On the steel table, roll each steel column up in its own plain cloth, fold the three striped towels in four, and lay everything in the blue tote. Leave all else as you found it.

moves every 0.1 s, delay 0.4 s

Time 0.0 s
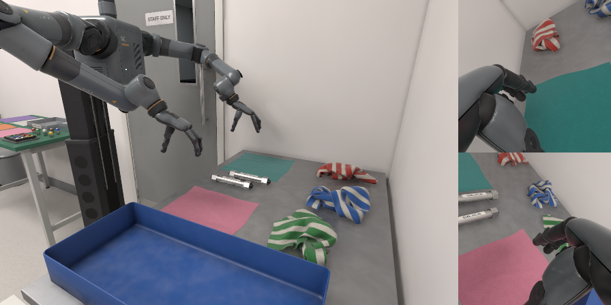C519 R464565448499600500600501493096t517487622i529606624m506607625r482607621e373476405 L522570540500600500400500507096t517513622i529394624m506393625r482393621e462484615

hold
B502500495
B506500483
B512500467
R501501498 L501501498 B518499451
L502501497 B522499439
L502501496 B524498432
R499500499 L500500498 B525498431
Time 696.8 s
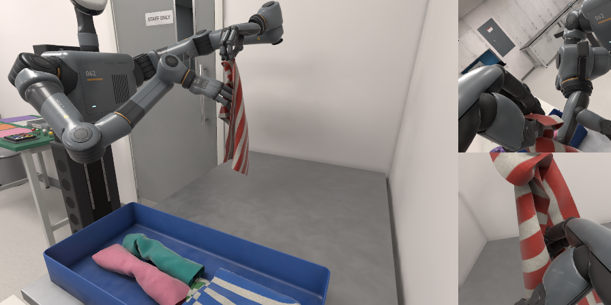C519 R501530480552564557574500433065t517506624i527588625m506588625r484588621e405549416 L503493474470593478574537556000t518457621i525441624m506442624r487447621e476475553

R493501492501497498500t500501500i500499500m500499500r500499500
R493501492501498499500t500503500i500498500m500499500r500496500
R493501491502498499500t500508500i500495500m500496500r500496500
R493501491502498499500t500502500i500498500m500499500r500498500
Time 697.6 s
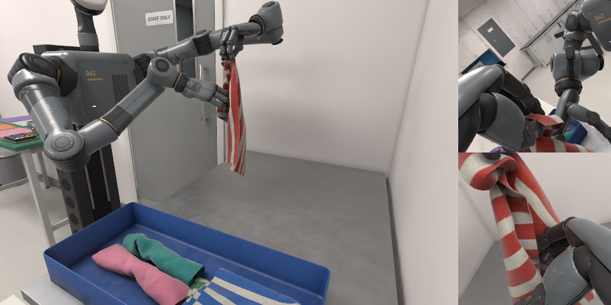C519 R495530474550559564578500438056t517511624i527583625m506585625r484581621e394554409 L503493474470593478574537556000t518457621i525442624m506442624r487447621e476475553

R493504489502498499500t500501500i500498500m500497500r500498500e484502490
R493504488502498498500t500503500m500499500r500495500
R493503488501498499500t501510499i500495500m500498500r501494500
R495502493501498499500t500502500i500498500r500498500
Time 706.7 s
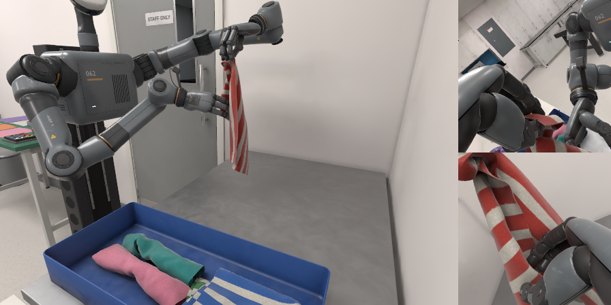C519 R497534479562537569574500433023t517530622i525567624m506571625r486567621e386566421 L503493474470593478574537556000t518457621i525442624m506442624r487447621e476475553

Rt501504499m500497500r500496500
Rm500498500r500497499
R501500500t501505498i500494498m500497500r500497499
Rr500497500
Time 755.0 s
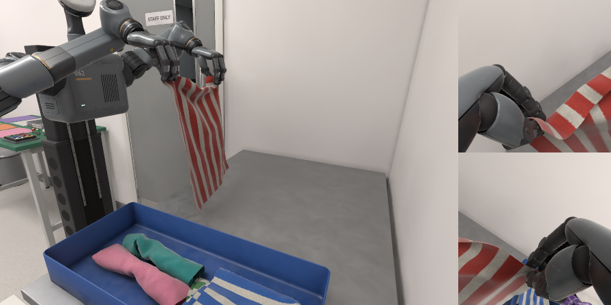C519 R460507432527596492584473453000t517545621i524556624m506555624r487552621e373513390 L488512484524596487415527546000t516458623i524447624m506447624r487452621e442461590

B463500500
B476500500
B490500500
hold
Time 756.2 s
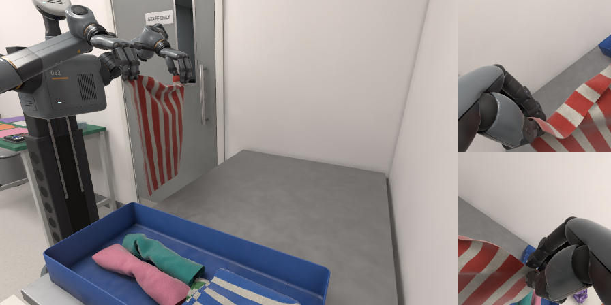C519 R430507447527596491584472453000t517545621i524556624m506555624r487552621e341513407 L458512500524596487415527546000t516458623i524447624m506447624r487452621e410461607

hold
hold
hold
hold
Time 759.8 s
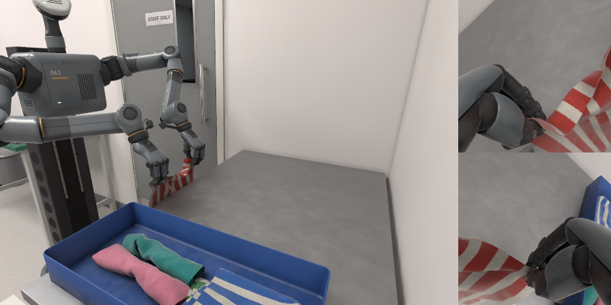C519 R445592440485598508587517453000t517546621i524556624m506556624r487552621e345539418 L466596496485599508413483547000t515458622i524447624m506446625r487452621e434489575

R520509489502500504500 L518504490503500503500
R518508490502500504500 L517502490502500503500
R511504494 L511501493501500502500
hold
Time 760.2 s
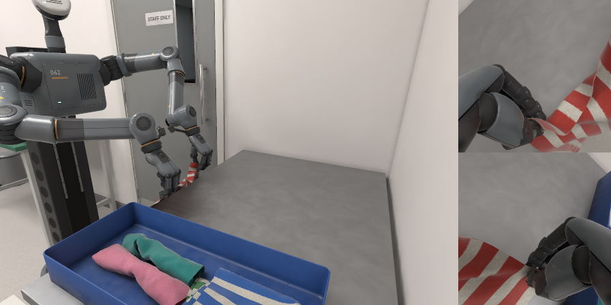C519 R454597435479597511586524454000t517546620i524556624m506556624r487552621e353537424 L473599493479597511414476546000t515457622i524447624m506446625r487452621e434491566

hold
hold
hold
hold
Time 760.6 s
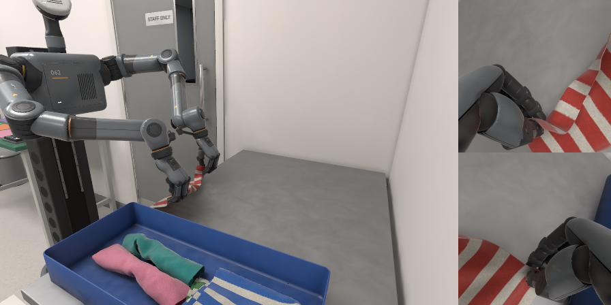C519 R459600432475596513585528455000t517546620i524556624m506556624r487552621e360536429 L478601490476596513415472545000t515458622i524447624m506446625r487452621e434494561

R501500500
hold
L500499500
hold
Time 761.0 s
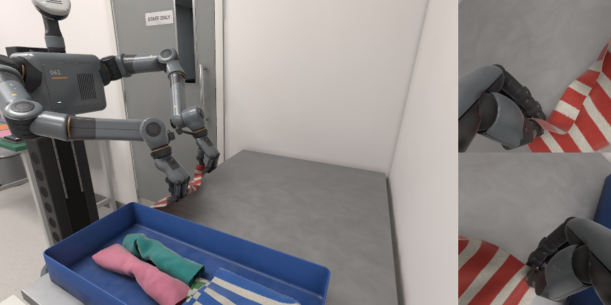C519 R458599432476596513585527455000t517546620i524556624m506556624r487552621e359536429 L477600490476596513415473545000t515458623i524447624m506446625r487452621e434494561

hold
hold
hold
hold
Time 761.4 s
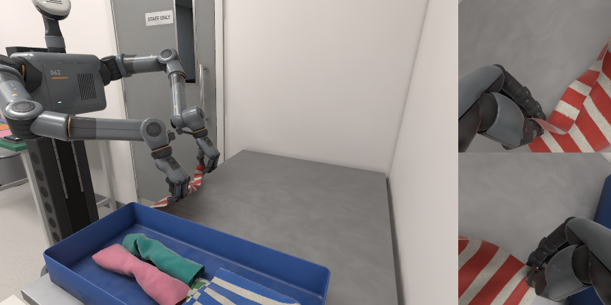C519 R459599432476596513585527455000t517546620i524556624m506556624r487552621e359536429 L478600490476596513415473545000t515458622i524447624m506446625r487452621e434494561

hold
L500500500
hold
hold
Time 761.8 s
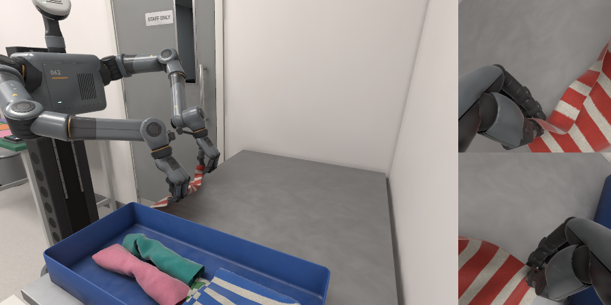C519 R459599432476596513585527455000t517546620i524556624m506556624r487552621e359536429 L478600490476596513415473545000t515458622i524447624m506446625r487452621e434494561

hold
R500500500
hold
hold
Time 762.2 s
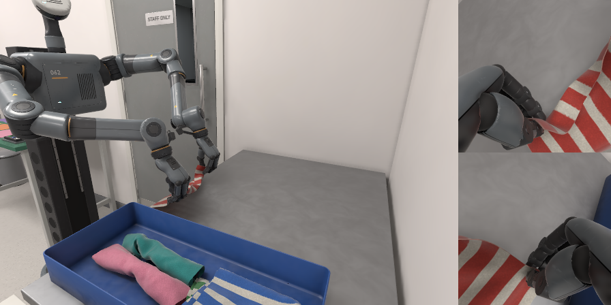C519 R459599432476596513585527455000t517546620i524556624m506556624r487552621e359536429 L478600490476596513415473545000t515458622i524447624m506446625r487452621e434494561

hold
hold
hold
hold
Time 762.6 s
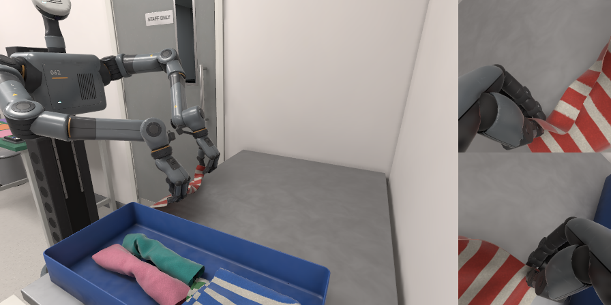C519 R459599432476596513585527455000t517546620i524556624m506556624r487552621e359536429 L478600490476596513415473545000t515458622i524447624m506446625r487452621e434494561

hold
hold
hold
hold
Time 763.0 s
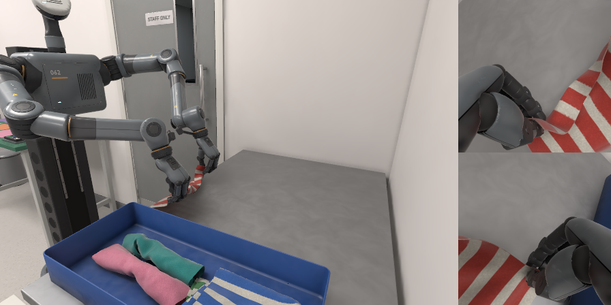C519 R459599432476596513585527455000t517546620i524556624m506556624r487552621e359536429 L478600490476596513415473545000t515458622i524447624m506446625r487452621e434494561

hold
hold
B501500500
B506500500
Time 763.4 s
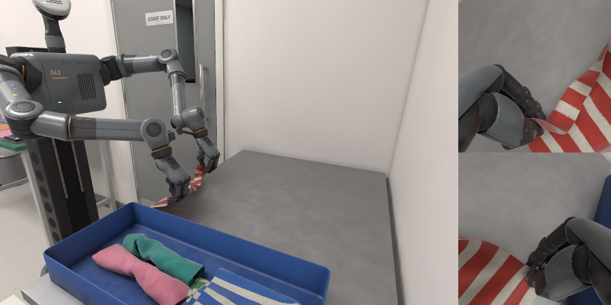C519 R459599432476596513585527455000t517546620i524556624m506556624r487552621e359536429 L478600490476596513415473545000t515458622i524447624m506446625r487452621e434494561

B514500500
B524500499
B533500499
B541500499
B548500499
B554500499
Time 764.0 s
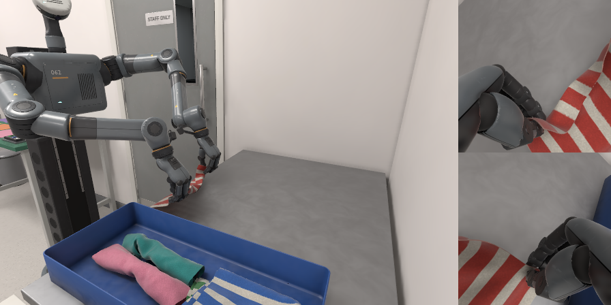C519 R461599431476596513585527455000t517546620i524556624m506556624r487552621e362536428 L479600489477596513415473545000t515458622i524447624m506446625r487452621e437494559

B558500499
B560500499
B562500499
B562500499
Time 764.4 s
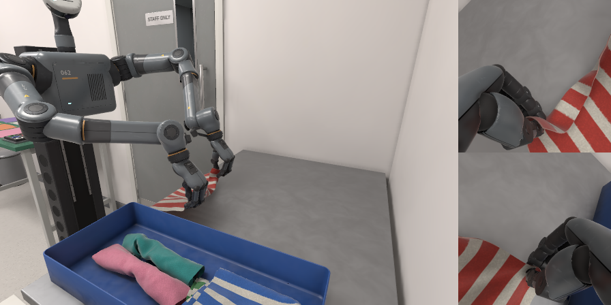C519 R478599421476596513585527454000t517546620i524556624m506556624r487552621e382536417 L497600479476596513415473546000t515458622i524447624m506446625r487452621e457494548

B559500498
B556500498
B552500499
B545500499
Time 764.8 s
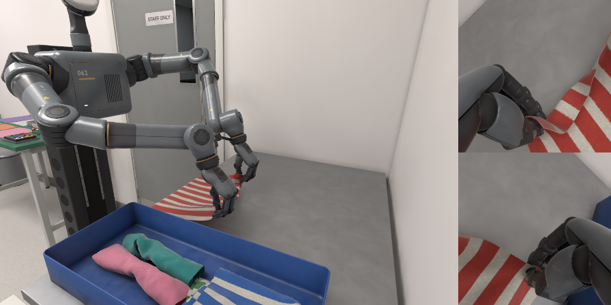C519 R498599410476596513585527454000t517546620i524556624m506556624r487552621e399536407 L518600468476596513415473546000t515458622i524447624m506446625r487452621e475494539

B538500499
B529500499
B519500500
B510500500
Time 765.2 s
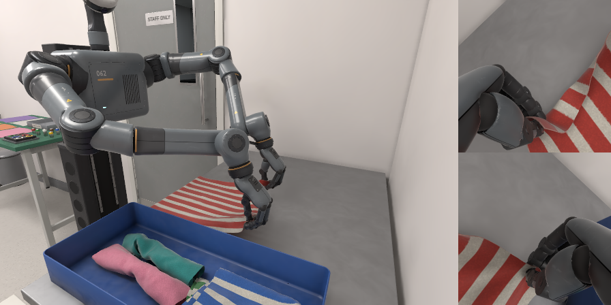C519 R520600398476596513584528454000t517546620i524556624m506556624r487552621e420536396 L539600455476596513416473546000t515458622i524447624m506446625r487452621e496494527

hold
hold
hold
hold
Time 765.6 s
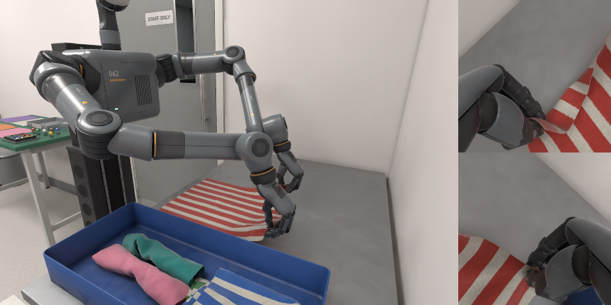C519 R531600391476596513584528454000t517546620i524556624m506556624r487552621e432536389 L551601448476596514416472546000t515458622i524447624m506446625r487452621e508494520

hold
R506501497499500498500 L505500497499500498500
R510500494498500496500 L508499495498500496500
R512500494497499495500 L509499495497499496500
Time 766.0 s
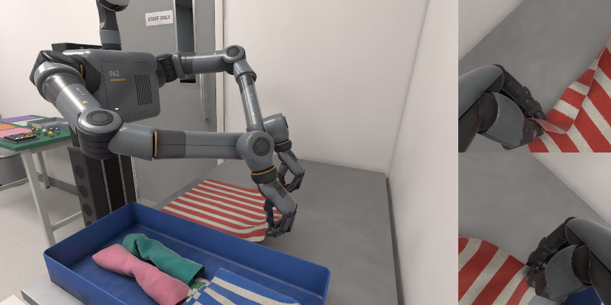C519 R532599391476596513584527454000t517546620i524556624m506556624r487552621e432536389 L551600448476596513416473546000t515458622i524447624m506446625r487452621e509494520

R512500494497499495500 L510500495497499496500
R511500494497500496500 L510500495497500495500
R510500494498500496500 L509500495497500495500
R509499495498500495500 L508498495497500496500
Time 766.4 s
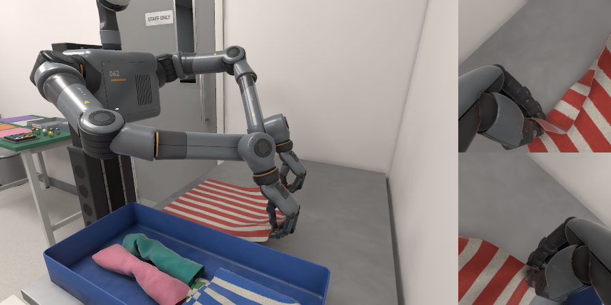C519 R534600390479597512585524453000t517546620i524556624m506556624r487552621e433536390 L553600447479597512415476547000t515458623i524447624m506446625r487452621e509494519

R508497495497500495500 L507497495498500496500
R508496496498500496500 L507496496498500496500
R508494496498500496500 L507496496498500496500
R507492496498500495500 L508495496497500496500
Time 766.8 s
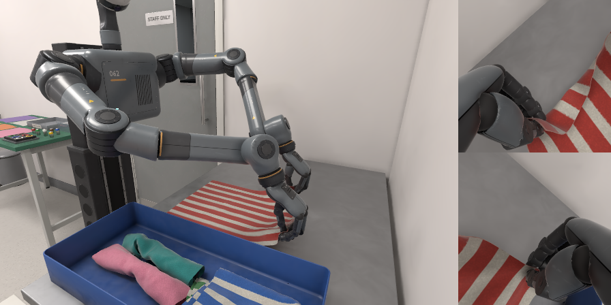C519 R540600387486599508587516453000t517546621i524556624m506556624r487552621e435535392 L558600445486599507413484547000t515458623i524447624m506446625r487452621e509497519

R506492497498500496500 L507494496497500496500e500499501
R504495498498500497500 L504495498
hold
R500500500500500500500
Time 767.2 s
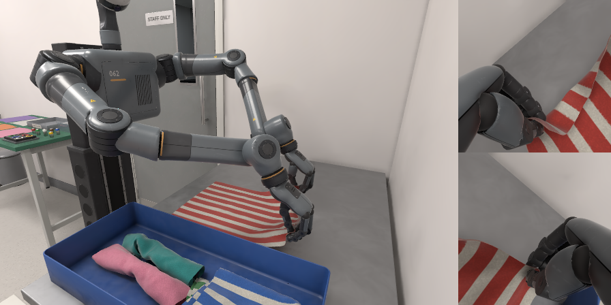C519 R543598385491599505588510453000t517546621i524556624m506556624r487552621e436535393 L561599443491599505412490547000t515457622i524447624m506446625r487452621e509497519

hold
hold
hold
hold
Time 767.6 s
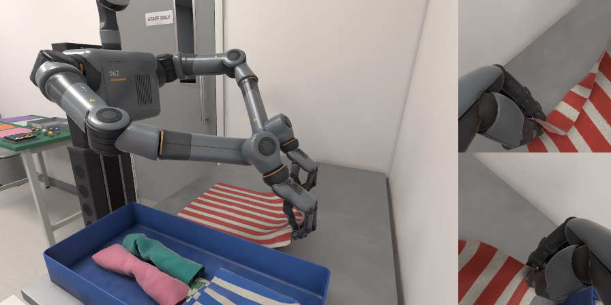C519 R545596384496600502588505453000t517546621i524556624m506556624r487552621e436535392 L563597442495600502412494547000t515457622i524447624m506446625r487452621e509497520

R499499500
L499499500
hold
hold
L500500501
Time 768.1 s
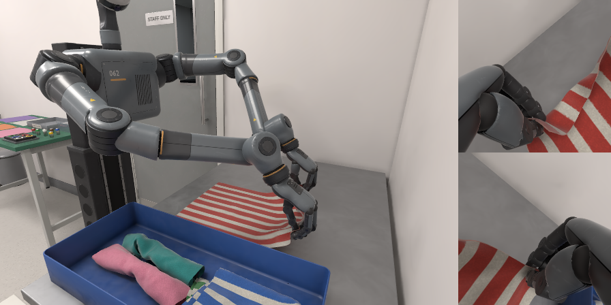C519 R545596384495600503588505453000t517546621i524556624m506556624r487552621e436535392 L563597442495600502412494547000t515457622i524447624m506446625r487452621e509497520

hold
R495493502 L497496502500500499500
R488481506499500499500 L491488505499500498500
R482473508499500498500 L485481507499500498500
R479473510499500498500 L483480509499500498500
R478475511499500498500e480497481 L483482509499500498500
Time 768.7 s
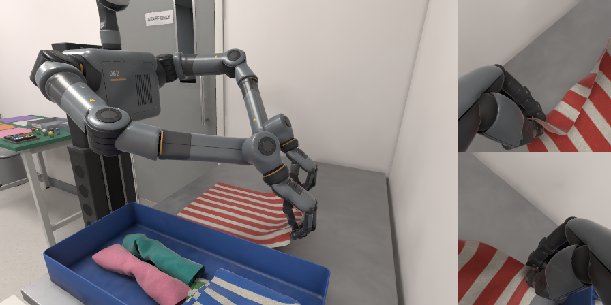C519 R545596384495600503588505453000t517546621i524556624m506556624r487552621e435535391 L563597442495600502412494547000t515457622i524447624m506446625r487452621e509496521

R478478512499500498500e481497482 L483486510499500498500
R477480513499500498500 L483487510499500498500
R476482513499500498500 L482488510499500498500e497489518
R474482514499500498500 L481488511499500498500e497490516
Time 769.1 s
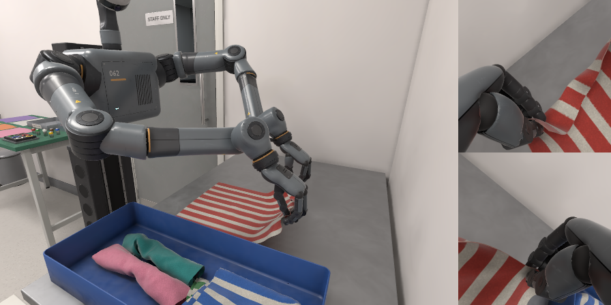C519 R538586387498600501588502453000t517546621i524556624m506556624r487552621e428535384 L558590444498600501412498547000t515457622i524447624m506446625r487452621e509492527

R472484515499500498500 L480489511499500498500e497493518
R470486516499500498500 L479490511498500498500e496494519
R469488517499500498500 L478492512498500498500
R476492513 L483494510499500498500
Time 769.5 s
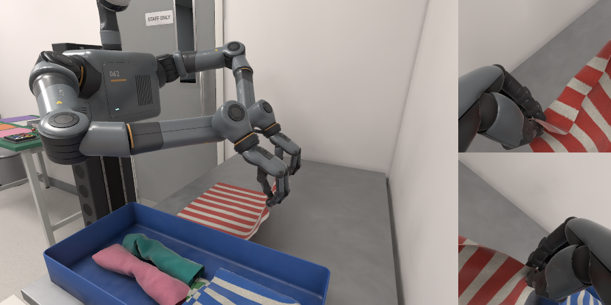C519 R527576393502600499588497453000t517546621i524556624m506556624r487552621e417535376 L549584449502600499412502547000t515457622i524447624m506446625r487452621e508487537

R489496506 L492497505
R498499502
hold
R501501500500500500500
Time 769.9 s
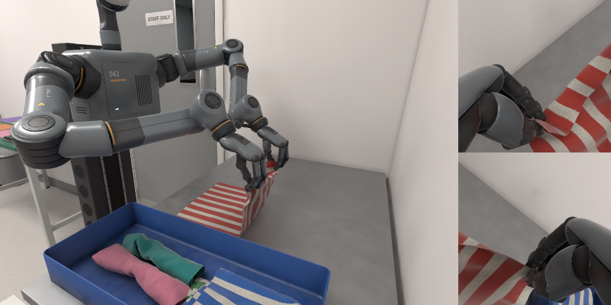C519 R516571399506600497588493453000t517546621i524556624m506556624r487552621e410535373 L541580453505600497412506547000t515458622i524447624m506446625r487452621e506485543

hold
hold
hold
R500500500
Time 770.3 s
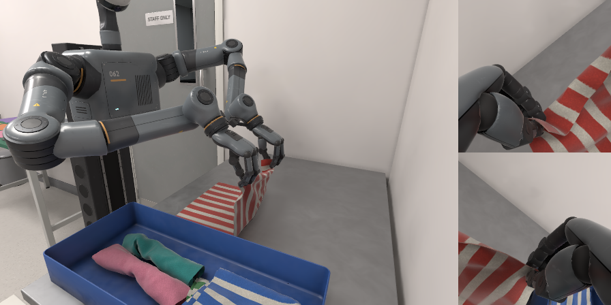C519 R514570401506600497588493453000t517546621i524556624m506556624r487552621e409536372 L539579454506600497412507547000t515458622i524447624m506446625r487452621e506485545

hold
hold
hold
B494500500
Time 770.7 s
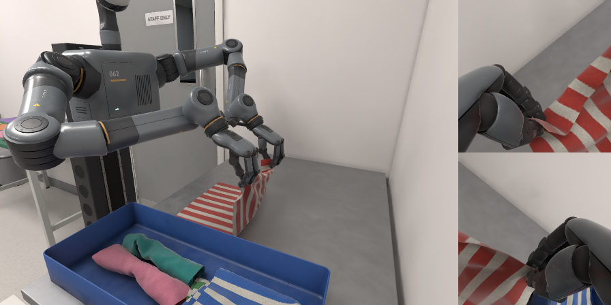C519 R513570401506600497588493453000t517546621i524556624m506556624r487552621e409536372 L539579455506600497412507547000t515458622i524447624m506446625r487452621e506485545

B480500500
B467500500
B464500500
B471500500
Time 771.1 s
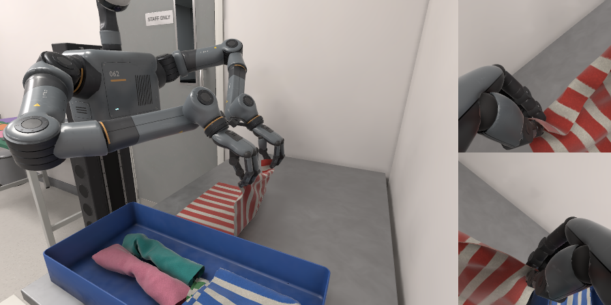C519 R513570401506600497588493453000t517546621i524556624m506556624r487552621e409536372 L539579455506600497412507547000t515458622i524447624m506446625r487452621e506485545

B485500500
hold
hold
hold
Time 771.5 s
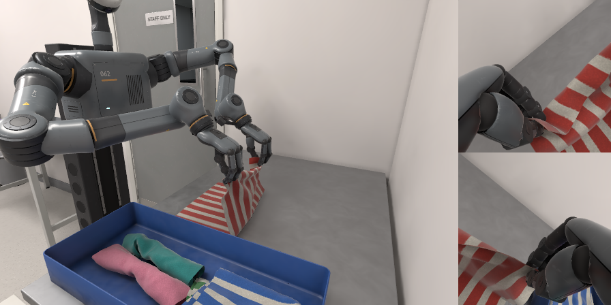C519 R501569407506600497588493453000t517546621i524556624m506556624r487552621e398536378 L527579461506600496412507547000t515458622i524447624m506446625r487452621e496485551

hold
hold
hold
hold
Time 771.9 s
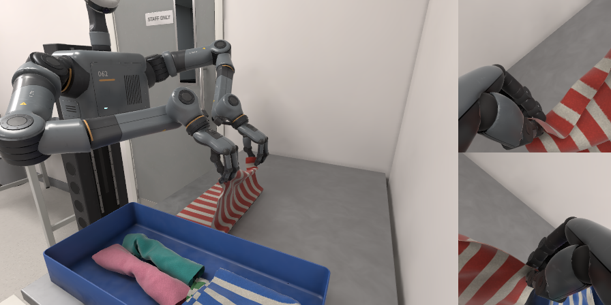C519 R501571407505600497588494453000t517546621i524556624m506556624r487552621e395536379 L527580461506600497412506547000t515457622i524447624m506446625r487452621e493485552

hold
hold
hold
hold
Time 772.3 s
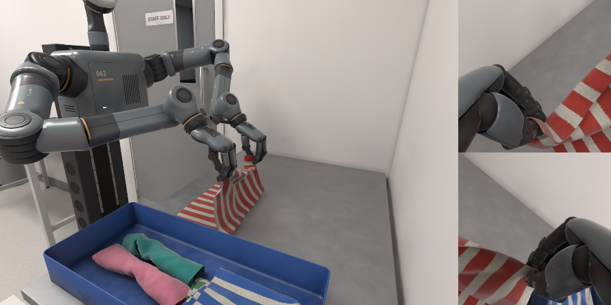C519 R500569408506600497588493453000t517546621i524556624m506556624r487552621e395536380 L525579462506600496412507547000t515458622i524447624m506446625r487452621e493485552

hold
hold
hold
hold
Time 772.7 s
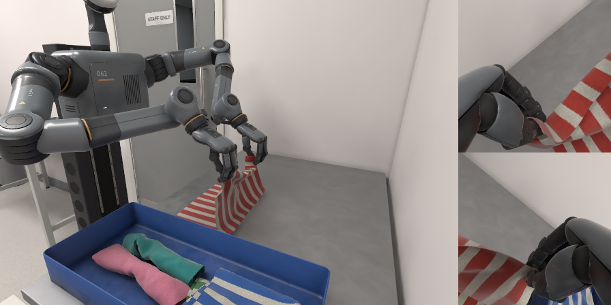C519 R500570408506600497588493453000t517546621i524556624m506556624r487552621e395536380 L526579462506600496412507547000t515457622i524447624m506446625r487452621e493485552

hold
R488504507499500498500 L492502504499500498500
R476509513498500496500 L485506508498500497500
R471511515498500496500 L482508511498500496500
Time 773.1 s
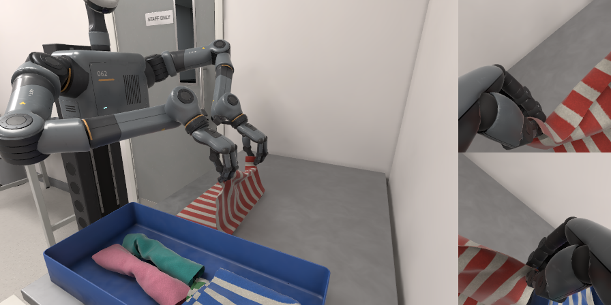C519 R500570408506600497588493453000t517546621i524556624m506556624r487552621e395536380 L526579462506600497412507547000t515457622i524447624m506446625r487452621e493485552

R472511515498500496500 L482508510498500496500
R474514514498500496500 L483509510498500496500
R476516513498500496500e481508500 L483511509498500496500e501509506
R477518513498500496500e482507501 L483513509497500495500e500511505
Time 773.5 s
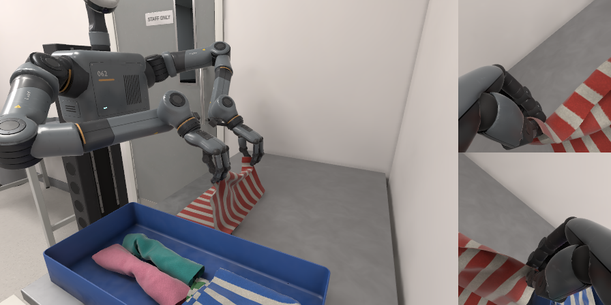C519 R494572411510599495588489453000t517546621i524556624m506556624r487552621e391538379 L522581464509599495412511547000t515458622i524447624m506446625r487452621e492487555

R478518513498500496500 L483514509497500495500e501513506
R478519512498500496500 L483515510497500495500e501515504
R479521511497501496500 L483515510497500495500
R480524511498501496500 L484517509497500495500
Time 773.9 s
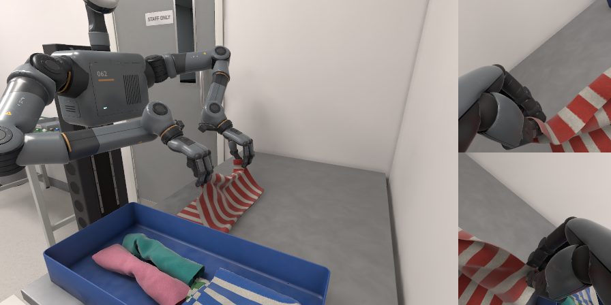C519 R483578417516598492587482454000t517546621i524556624m506555624r487552621e381542379 L515585468516598492413518546000t515457622i524447624m506446625r487452621e492491558

R483524510498500497500 L485517508497500495500
R490515506 L491511505
R496505502500500499500 L497504502
hold
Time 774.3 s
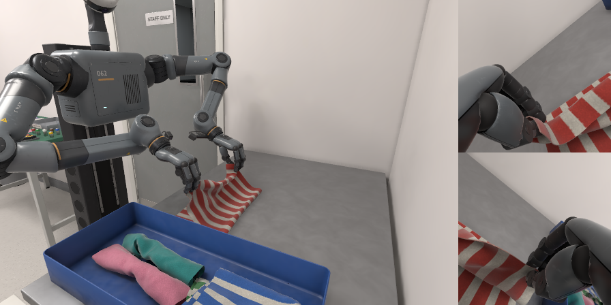C519 R472589423523597488585474454000t517546621i524556624m506555624r487552621e372547381 L507592472525596487415528545000t515457622i524447624m506446625r487452621e492500560

hold
hold
hold
hold
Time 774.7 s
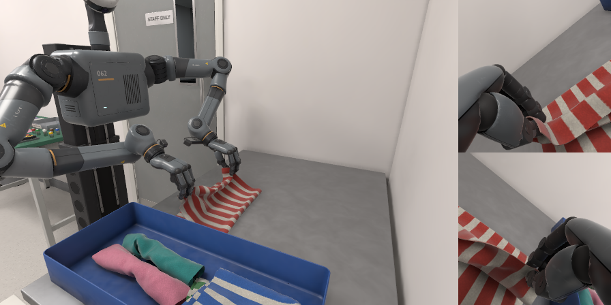C519 R469592424525596487585472454000t517546621i524556624m506555624r487552621e369549382 L504595473527595485416531545000t515457622i524447624m506446625r487452621e493503560

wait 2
L500500500500500499500
R497504501499500499500 L498503502
R492511503498500498500 L494508505499500499500e498512505
R488516505498500496500 L492511506499500498500e497518507
R487515505498500496500 L493511506499500498500e498514505
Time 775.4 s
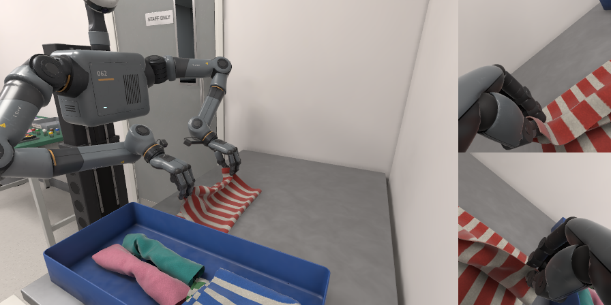C519 R470592424525596487585472454000t517546621i524556624m506555624r487552621e369549382 L505595473527595485416531545000t515457622i524447624m506446625r487452621e493503560

R489513505498500496500 L494510505499500498500e499511499
R491513504 L494510504499500498500e500509497
R493511504500500498500 L494509503
R493510504 L495508502499500499500
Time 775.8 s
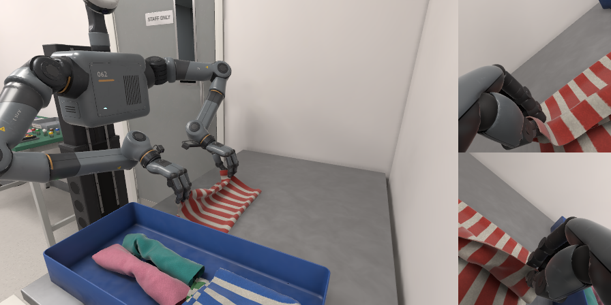C519 R466597425528595485583468455000t517546621i524556624m506555624r487552621e366551383 L502598475529594485417533545000t515457622i524447624m506446625r487452621e492507562

R493509504499500499500 L496507503499500499500
R494508504499500499500 L496506502499500498500
R496505502 L497505502
R499502501500500499500
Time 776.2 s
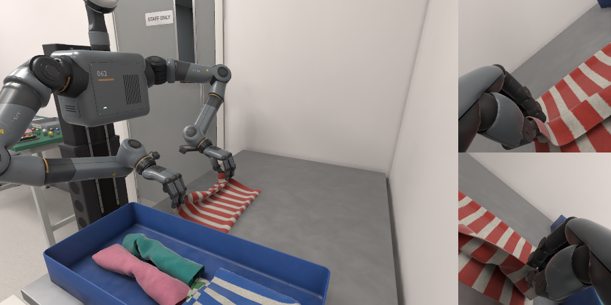C519 R462602427532593483582464456000t517546621i524556624m506555624r487552621e363552385 L500602477531593483418535544000t515457622i524447624m506446625r487452621e492511561

R500500500
hold
hold
hold
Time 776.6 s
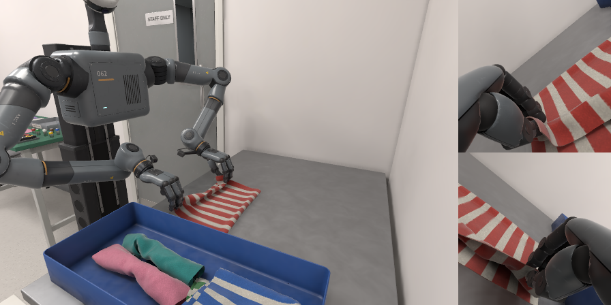C519 R460605428533593483582463456000t517546621i524556624m506555624r487552621e361553386 L498605477533593482418538544000t515457622i524447624m506446625r487452621e492514561

hold
R498502501 L499502501499500498500
R496505502499500499500 L497504502497500496500e497512503
R496506502 L495505502497500495500e495518503
R496505503499500498500 L495505503497500494500e495517504
R496505503 L496505503497500494500
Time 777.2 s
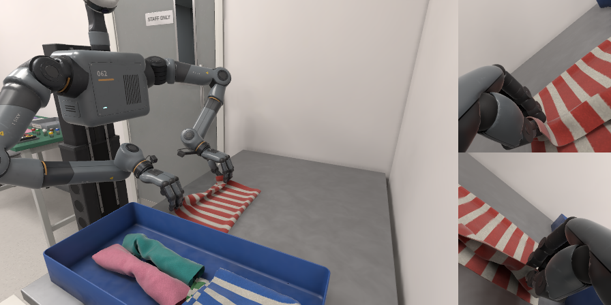C519 R460605429533593483582462456000t517546621i524556624m506555624r487552621e360553386 L498605478534592482419539543000t515457622i524447624m506446625r487452621e491515561

R496505502499500499500 L496505502497500495500
R497503501 L497503501498500497500
hold
R500500500
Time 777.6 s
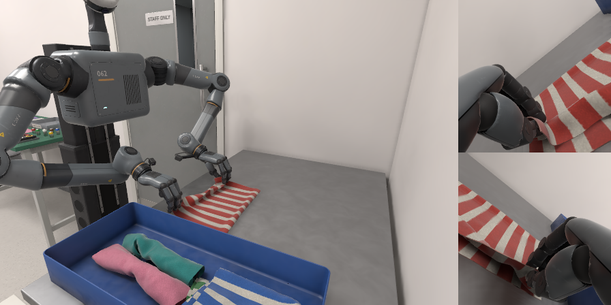C519 R458608430535592481581460457000t517546621i524556624m506555624r487552621e359554387 L497607478542588478422547542000t515457622i524447624m506446625r487452621e490521562

hold
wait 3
Lt505480491i499511495
L499500501t504486494i499508496m500505497r500498500
Lt503498499i500499499m500499499r499492500
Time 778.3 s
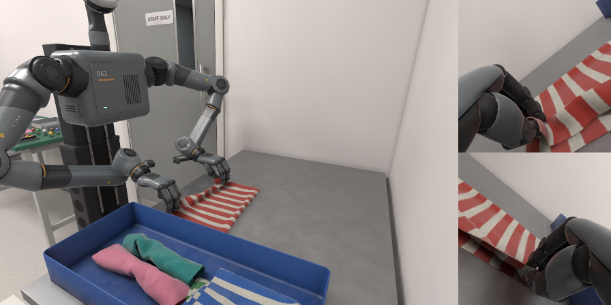C519 R457608430536591481581459457000t517546621i524556624m506555624r487552621e359555388 L496608479544587477424550541000t515458622i524447624m506446625r487452621e489523562

L499499502t502505501i500496501m500498500
L499499501t502511501i501492501m500493500r499492500
L498499501t502508501i500495501m500496500
L497499501t501509500i501493500m500493500r499492500
L497499502t500503500i500498500m500498500r500496500
L497499502t500505500i500495500m500495500r499493500
